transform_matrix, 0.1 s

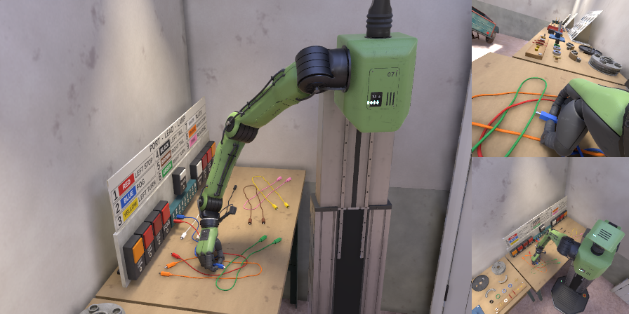R 65 -468 -5, 16 27 -95, 91 -42 3, 2, tips 19 34 105, 19 58 107, 7 43 72, -10 40 64. Base. Camera 1221 -362 877, -92 -2 -39, -1 100 -4
matrix: 0.392 0.906 0.159 0.065 0.865 -0.421 0.274 -0.468 0.315 0.030 -0.949 -0.005; gripper: 0.002; thumb: 0.019 0.034 0.105; index: 0.019 0.058 0.107; middle: 0.007 0.043 0.072; ring: -0.010 0.040 0.064
base: 0.000 0.000 0.000

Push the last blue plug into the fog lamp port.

matrix: 0.381 0.910 0.166 0.065 0.862 -0.414 0.291 -0.468 0.334 0.032 -0.942 0.000; gripper: 0.000; thumb: 0.018 0.040 0.103; index: 0.020 0.050 0.104; middle: 0.007 0.043 0.069; ring: -0.010 0.040 0.061
